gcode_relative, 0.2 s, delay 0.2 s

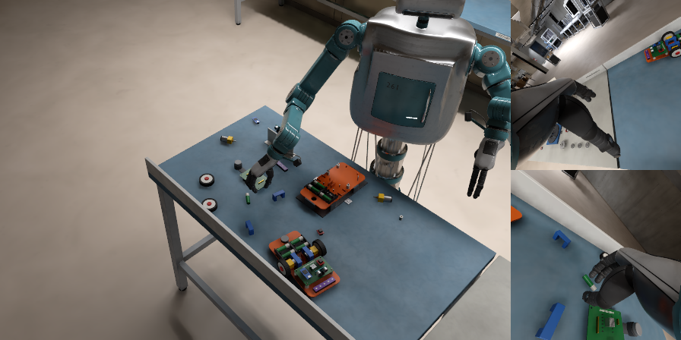R 507 -395 68, 3 -2 -100, 71 -70 3, 29, tips 16 25 124, 24 69 125, 6 69 125. L 467 280 327, 0 0 -100, -100 0 0, 96, tips 15 12 123, 21 -106 124, 4 -106 125. Base. Camera 1696 93 1389, -66 -28 -69, -39 92 0

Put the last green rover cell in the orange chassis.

T1 G91 G1 X4.7 Y-16.0 Z-7.7 A-0.5 B0.2 C-5.3 S28.8
